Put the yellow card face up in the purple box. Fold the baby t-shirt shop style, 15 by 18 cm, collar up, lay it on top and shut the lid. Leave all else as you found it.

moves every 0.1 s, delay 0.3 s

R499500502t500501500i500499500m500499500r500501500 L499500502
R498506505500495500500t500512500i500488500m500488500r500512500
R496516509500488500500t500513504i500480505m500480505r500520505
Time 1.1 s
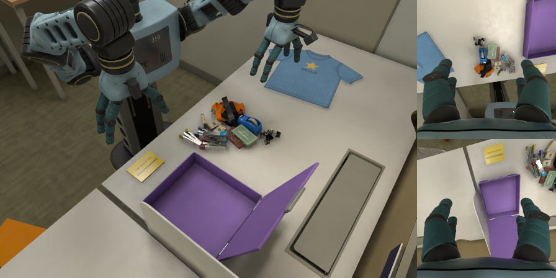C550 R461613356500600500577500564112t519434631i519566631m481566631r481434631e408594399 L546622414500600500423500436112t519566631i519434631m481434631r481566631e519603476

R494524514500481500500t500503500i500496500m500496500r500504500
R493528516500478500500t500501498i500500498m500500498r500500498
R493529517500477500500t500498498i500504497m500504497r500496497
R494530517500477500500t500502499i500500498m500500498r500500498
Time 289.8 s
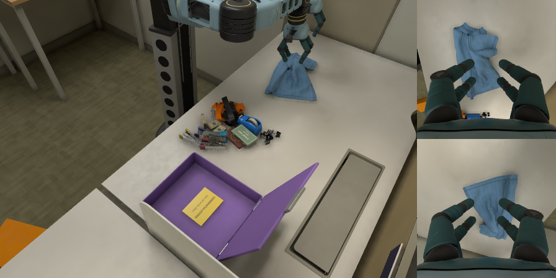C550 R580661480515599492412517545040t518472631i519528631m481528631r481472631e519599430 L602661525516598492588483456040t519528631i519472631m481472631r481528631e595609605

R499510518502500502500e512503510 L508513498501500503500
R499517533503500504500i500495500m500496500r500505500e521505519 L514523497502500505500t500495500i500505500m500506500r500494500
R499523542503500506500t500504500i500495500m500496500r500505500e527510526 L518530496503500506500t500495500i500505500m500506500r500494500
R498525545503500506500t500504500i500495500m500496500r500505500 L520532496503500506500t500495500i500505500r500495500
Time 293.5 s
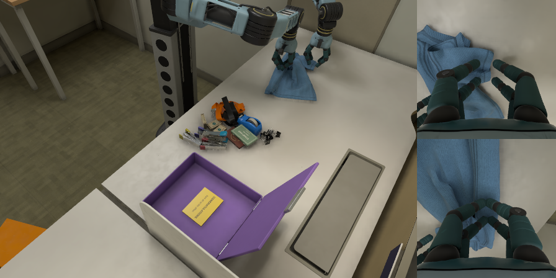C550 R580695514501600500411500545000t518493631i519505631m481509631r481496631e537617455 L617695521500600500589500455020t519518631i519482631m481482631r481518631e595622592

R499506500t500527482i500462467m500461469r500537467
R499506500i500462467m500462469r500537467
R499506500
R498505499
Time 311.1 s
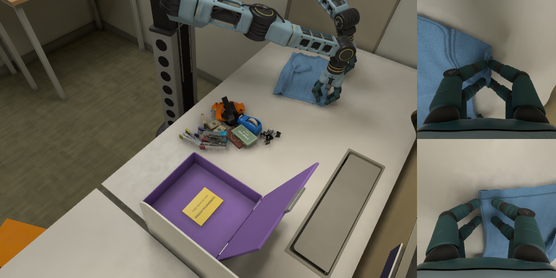C550 R615700467500600500411500545017t518483631i519516630m481516631r481483631e541625474 L644696506523597489586474457000t519509629i519494628m481493629r481506629e594624577

hold
Rm500502500
hold
R496500500i500502501
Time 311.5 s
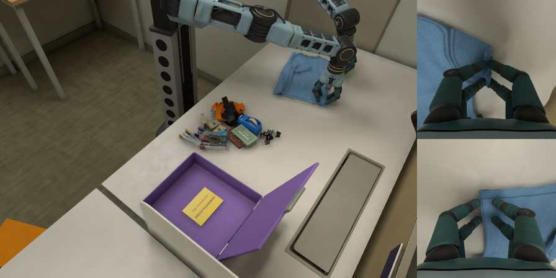C550 R615700467500600500411500545018t518483631i519517631m481517631r481483631e541625472 L644697506523597489586474456000t519509629i519494628m481493629r481506629e595624577

hold
Rt500502501i500499501m500498501r500502500
R496500501t500508497i500487495m500487495r500514494
R495500501t500520491i500470484m500470485r500531484
R495500501t500528483i500459471m500460471r500540471
R495499501t500523486i500467475m500465474r500534475
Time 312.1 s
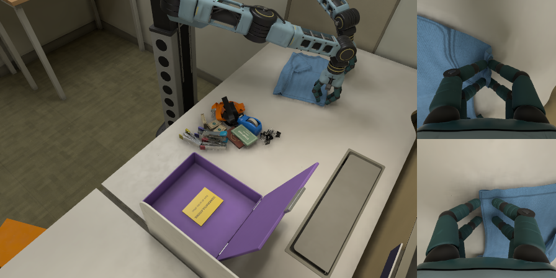C550 R615700467500600500411500545017t518483631i519516631m481517631r481483631e541625472 L644697506523597489586474457000t519509629i519494628m481493629r481506629e595624577

R494499501
R494500501
R494500501
R495500501
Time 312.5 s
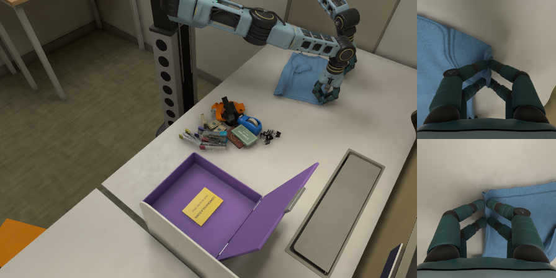C550 R614700467500600500411500545000t518491628i519507628m481509628r481493628e540625467 L644697506523597489586474456000t519509629i519494628m481493629r481506629e595624577

Rr500534474
hold
hold
R497500501
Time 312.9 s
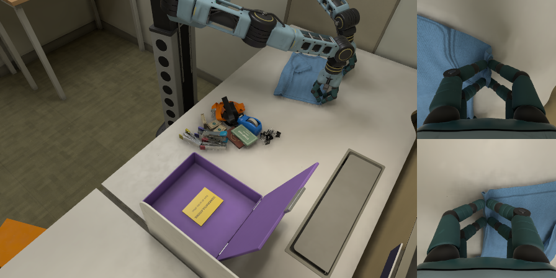C550 R613700468500600500411500545000t518491628i519507628m481509628r481493628e539624464 L644697506523597489586474457000t519509629i519494628m481493629r481506629e595624577

hold
R497500500
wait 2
R497496500499500498500 L498491501499500499500
R496492500497500496500 L496484501499500498500
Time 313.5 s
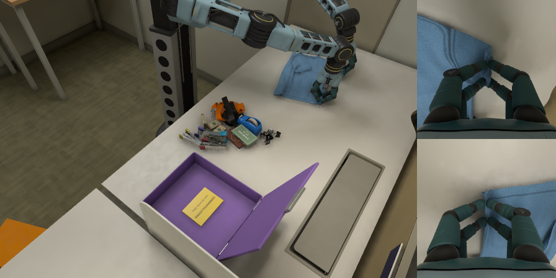C550 R613701468500600500411500545000t518491628i519507628m481509628r481493628e539624463 L644697506523597489586474456000t519509629i519494628m481493629r481506629e595624577

R495489500497500494500 L494478502498500497500
R493488501497500494500 L491477503
R493488502497500494500 L489478505499500497500
R492489502498500495500 L486479506499501497500
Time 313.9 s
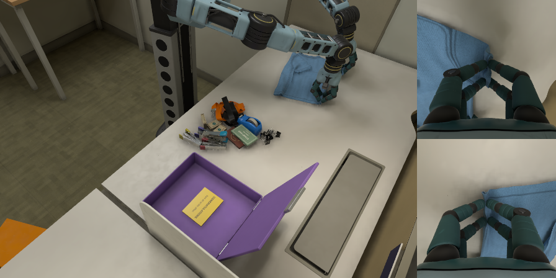C550 R613699468503600498411503545000t518491628i519507628m481509628r481493628e538623460 L643694506524596488586473457000t519509629i519494628m481493629r481506629e595623579

R492489503498500495500 L484481507498501497500
R490490503498500495500 L482482508498500498500
R489491504497500494500 L480484509499500498500
R488492504497500494500 L478486510499500498500
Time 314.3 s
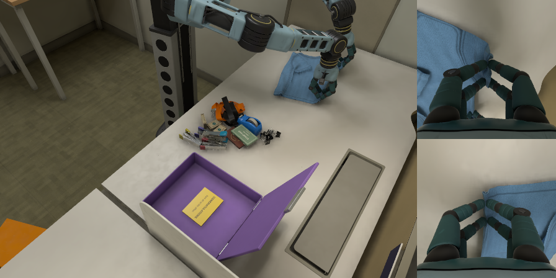C550 R611695468510599495411511545000t518491628i519507628m481509628r481493628e535620451 L640686508528595486585469457000t519509629i519494628m481493629r481506629e596620585

R488493504497500494500 L476488511499500497500
R488494504498500495500 L475490512499500497500
R488495504498500495500 L474492512499500498500
R487496505498500495500 L474494512499500498500
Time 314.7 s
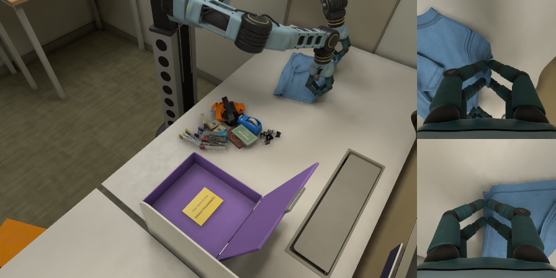C550 R608693470517598491412519545000t518491628i519506628m481509628r481493628e532617445 L633681511531594484584465457000t519509629i519494628m481493629r481506629e596618592

R487497505497500495500 L474497512499500498500
R487498505497500495500 L473500512499500498500
R487499504497500495500 L474502512498500497500
R487500505498500494500 L474504512e496501513
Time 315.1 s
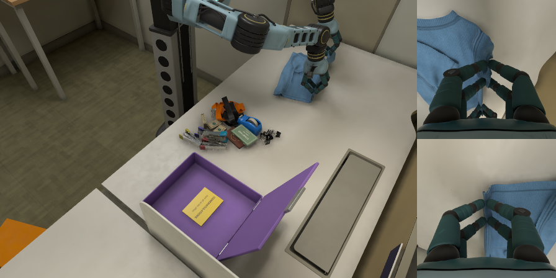C550 R604691471523597489414525544000t518491628i519506628m481508628r481493628e529614440 L625678515534592483582462458000t519509629i519494628m481493629r481506629e596617599

R488501504498500494500 L475507511499500498500e497500510
R488503504497500495500 L476509511499500498500
R489504504497500495500 L478512510499500497500
R490504504497500495500 L480513509499500497500
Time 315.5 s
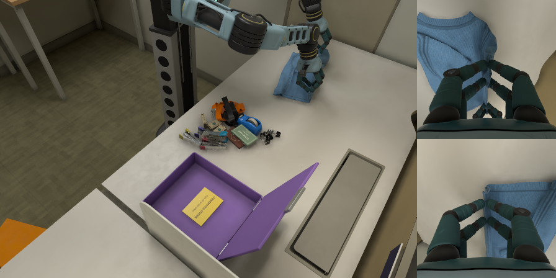C550 R600691473529595485416533543000t518491628i519506628m481508628r481493628e527613437 L616679519537591481581458459000t519509629i519494628m481493629r481506629e594617605

R491505503497500494500 L482515508499500497500
R491506502497500494500 L483516507499500498500
R493506502497500494500 L486518506499500498500
R494507502498500495500 L488518504498500498500
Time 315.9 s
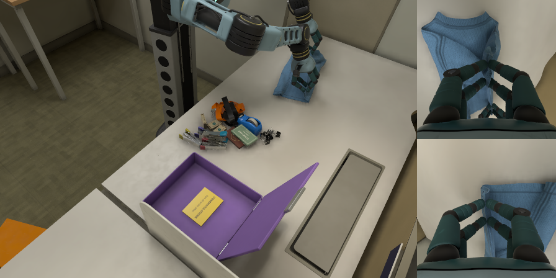C550 R597692474535592482418539542000t518491628i519506628m481508628r481493628e525613436 L609683523540589480580455460000t519509629i519494628m481493629r481506629e593618608

R495507501498500495500 L491520503498500497500
R496507501498500495500e500501500 L494519502
R497505500498500496500e501500501 L496513501499500498500
hold
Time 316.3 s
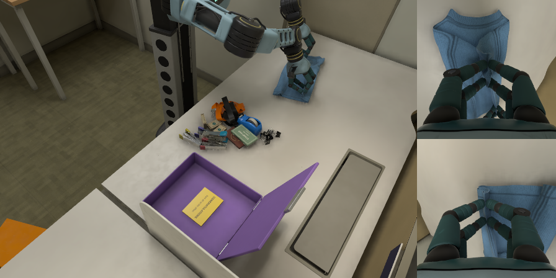C550 R595694474541589479421546540000t518491628i519506628m481508628r481493628e525614435 L605689524542588478578452460000t519509629i519494628m481493629r481506629e592621610

hold
hold
hold
hold
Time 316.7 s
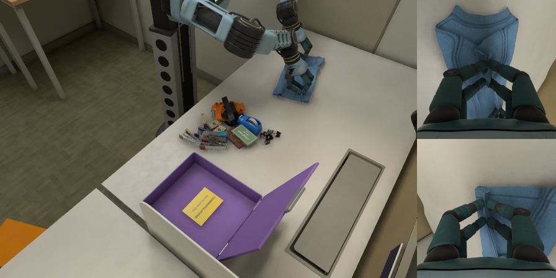C550 R594696474544587477423550539000t518491628i519506627m481508628r481493628e525615435 L604694525544587477578450461000t519509629i519494628m481493629r481506629e591624610

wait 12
R498499500499500498500 L498500501500500499500
R497500501498500496500 L496501502499500498500
R496500501498500495500 L495501502
R496501501498500495500 L494501502499500498500
R496501501498500496500 L495502502499500498500
R496501501498500496500 L495502502
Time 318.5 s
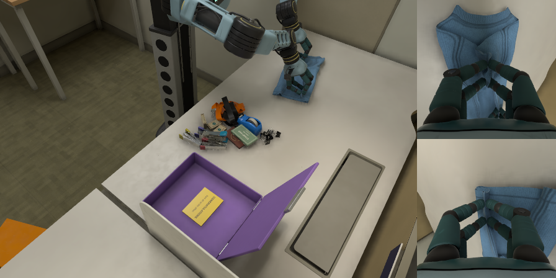C550 R594696475546586477424552539000t518491628i519506627m481508628r481493628e524615435 L604694525545586477577450461000t519509629i519494628m481493629r481506629e591625610

L496501502
L497500501500500499500
hold
hold
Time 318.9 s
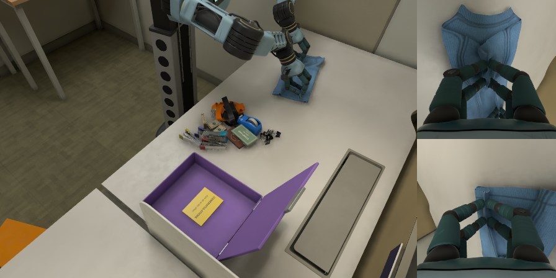C550 R593697475550583475426556538000t518491628i519506627m481508628r481493628e524616435 L602695526547585476576448462000t519509629i519494628m481493629r481506629e591625611

hold
R499498500t500520488i500471479m500469478r500531477 L499498500t500477486i500530477m500532476r500468475
R498497501t500508496i500486492m500484491r500516491 L499497501t500490495i500514492m500516491r500484490
R498496501t500493502i500507502m500505501r500494501 L498496501t500507500i500492501m500494500r500507500
R498496501t500488503i500516504m500514503r500486503 L498497501500500501500t500513502i500484503m500485502r500515502
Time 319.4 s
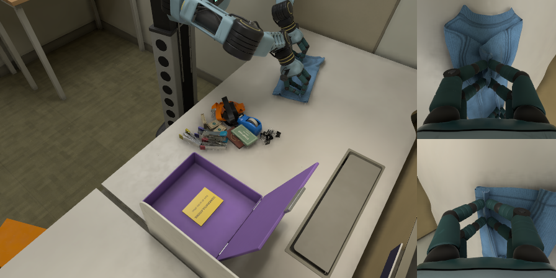C550 R593697475551582474427557537000t518491628i519506627m481508628r481493628e524616435 L602695526547585476576447462000t519509629i519494628m481493629r481506629e591626611

R498497500500500501500t500486503i500518504m500516503r500483503 L498497500t500514502i500482503m500482503r500517502
R498497500t500492501i500512502m500512502r500488502 L499498500501500501500t500509501i500487502m500488502r500512502
R498498500501500502500m500504501r500495501 L499498500501500501500t500502500i500495501m500495501r500505501
R498498501i500501500 L498498500501500501500
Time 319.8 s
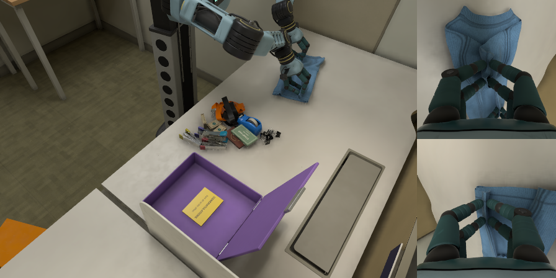C550 R593696475551582474427557537009t518485630i519511629m481512629r481488629e524616435 L601694526547585476576447462010t519515630i519489629m481489629r481511629e590625611

R498498501501500501500t500501500 L498498501501500501500
R498496501501500501500r500501500 L498497501501500502500i500501500
R496492501502500503500 L498493501502500503500
R495488502502500505500 L497488501502500505500m500501500
